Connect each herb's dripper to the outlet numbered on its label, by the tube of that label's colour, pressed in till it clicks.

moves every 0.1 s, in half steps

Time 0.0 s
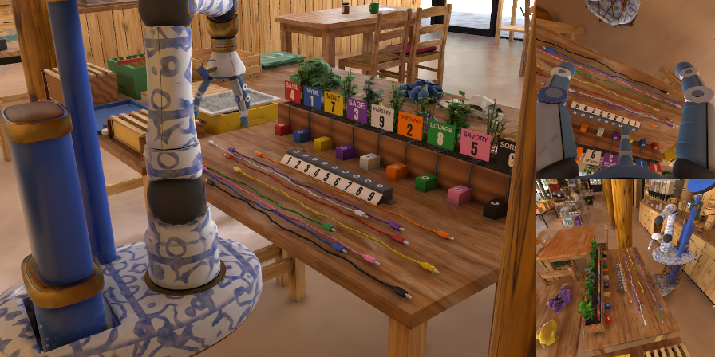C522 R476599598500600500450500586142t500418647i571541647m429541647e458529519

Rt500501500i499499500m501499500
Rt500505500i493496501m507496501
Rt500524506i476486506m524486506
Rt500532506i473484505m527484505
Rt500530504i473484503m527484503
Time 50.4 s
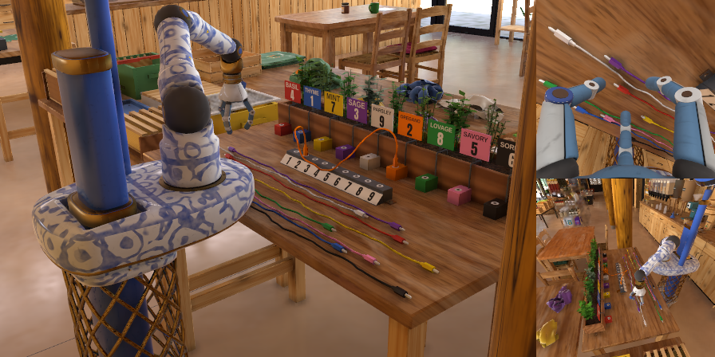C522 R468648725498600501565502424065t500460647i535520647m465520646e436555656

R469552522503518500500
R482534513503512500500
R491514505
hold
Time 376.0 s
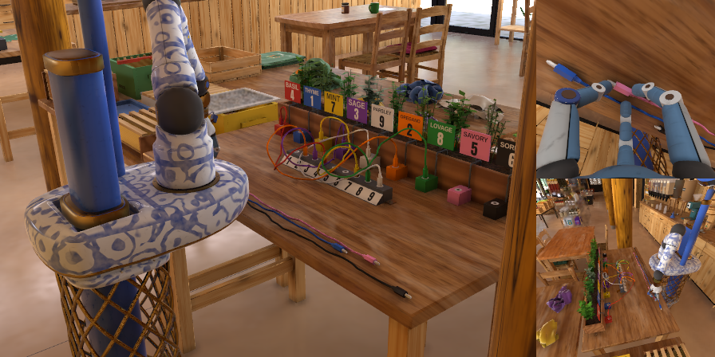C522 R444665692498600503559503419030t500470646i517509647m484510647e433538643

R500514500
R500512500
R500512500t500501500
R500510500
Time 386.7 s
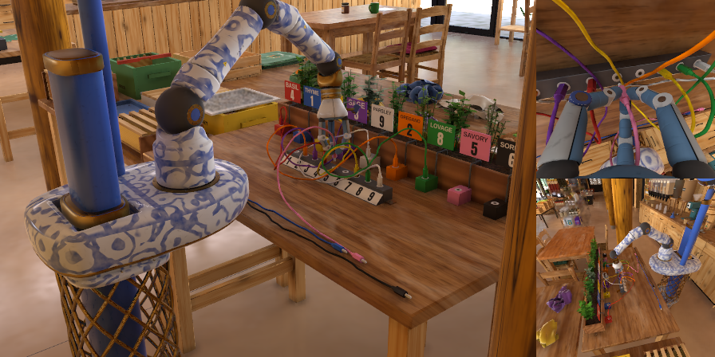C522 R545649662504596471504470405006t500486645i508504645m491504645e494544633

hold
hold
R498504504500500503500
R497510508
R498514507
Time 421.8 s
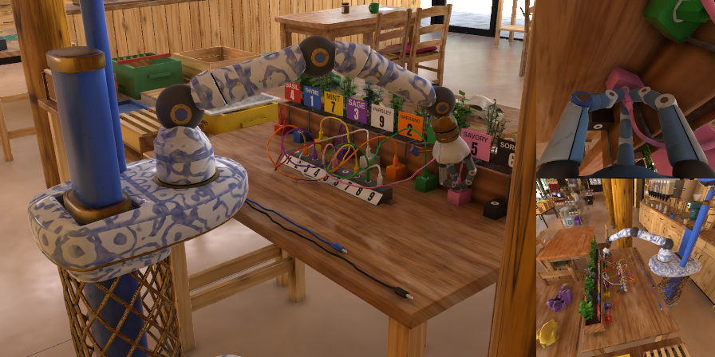C522 R621658614530594515575467557006t500490642i508509644m490506646e528568600

hold
R497518500
R498508501
R500500500
R500494500
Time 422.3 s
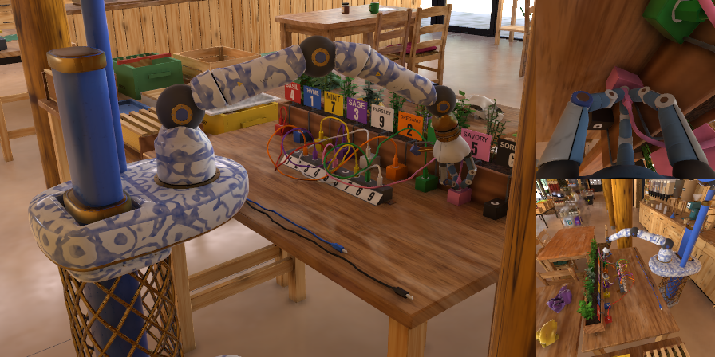C522 R621658614529595515576468557006t500490643i508508645m490505646e528568601

R500494500
hold
hold
Rt500514492i479486485m523487484
Rt500501500i499500500m501500500
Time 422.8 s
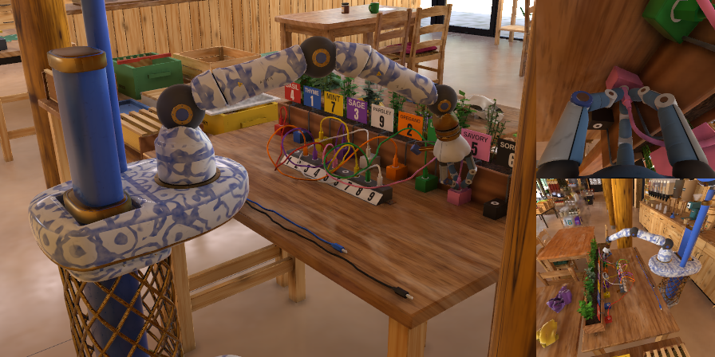C522 R621658614528595515576469557007t500488643i508508645m490505646e528568601

Rt500499500i501500500m499500500
Rt500499499i501501499m499501499
R500498500t500499499i501501499m499501499
Rt500498499i501501499m499501499
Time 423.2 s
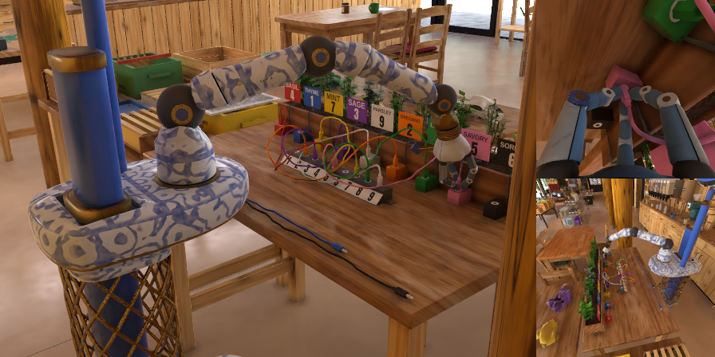C522 R621657614528595515576469557012t500486643i510509645m487506647e528568601

Rt500489501i510505500m489507499
Rt500481502i516507501m485509500
Rt500478503i519508502m482511501
Rt500481502i517508501m485509501
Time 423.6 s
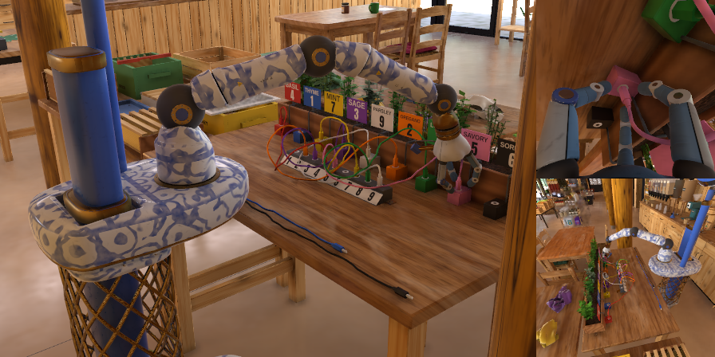C522 R621657614528595515576469557048t500466646i526516646m472516647e528568601

Rt500490501
Rt500497500
Ri503501500
hold
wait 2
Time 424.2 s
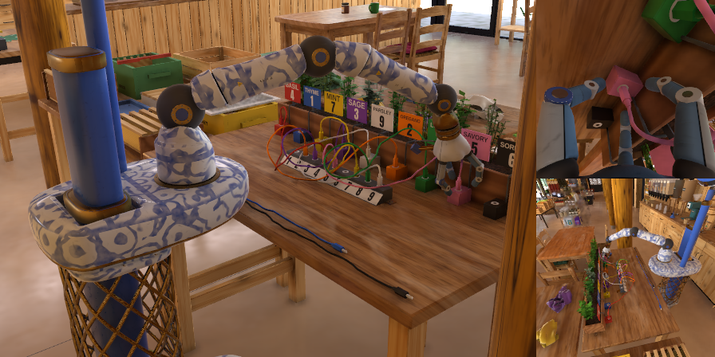C522 R621657614528595515576469557064t500460646i535520646m465520647e528568601

R497488500
R495468497498500501500
R485446489494500508500
R470432481489502515500
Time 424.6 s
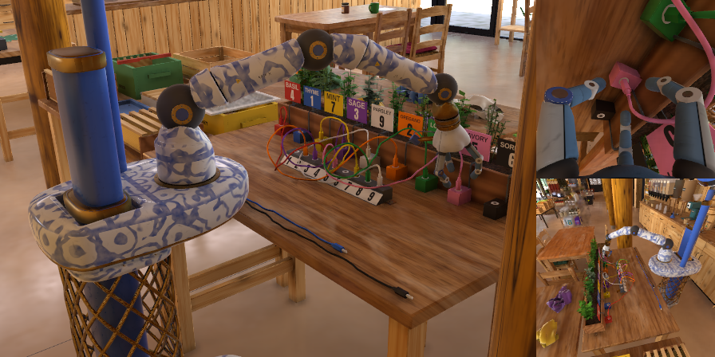C522 R620651613526596513577471557064t500460646i535520646m465520647e527564601

R459418474487502519500
R451406468486500523500
R450400467486498523500
R453394470489496518500
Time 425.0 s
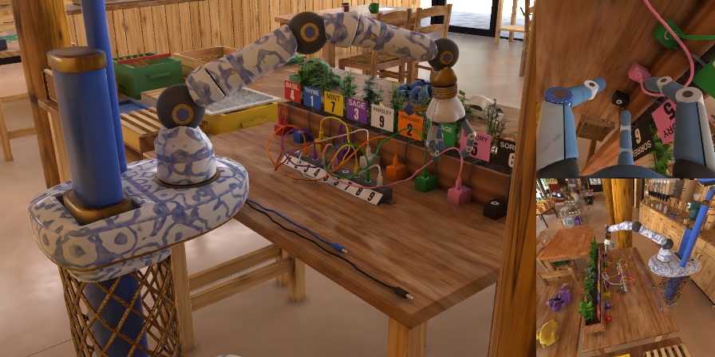C522 R610633606513599504580488559064t500460646i535520646m465520647e522555601

R448400468492488512500e466440498
R438412456494476508500e454426490
R433436447497464505500e449424481
R437464443498456504500e452438473
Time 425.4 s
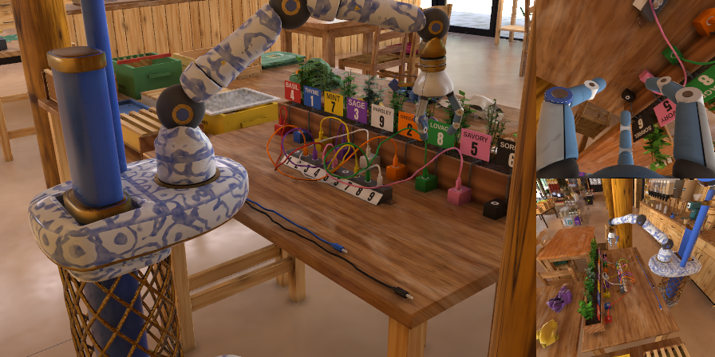C522 R596614596507600501567494574064t500460646i535520646m465520647e513540599

R444488445497452505500e461452470
R448502450497452505500
R452506451498452504500
R454510453497452503500
